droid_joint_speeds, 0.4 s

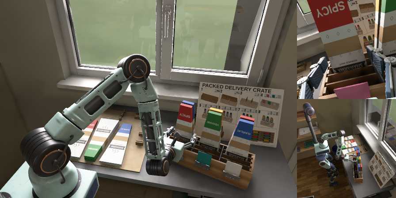R joints 33 61 -32 128 143 96 20, 440 -372 149, 94 -25 -24, -26 -96 -1, 98. Torso joints 383. Base. Camera -342 -384 846, 82 18 -55, 21 -98 -1

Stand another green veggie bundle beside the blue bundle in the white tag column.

[0.10, -0.18, -0.06, 0.23, -0.31, 0.03, -0.21, 0.29, -0.001, 0.000, 0.000, 0.000]
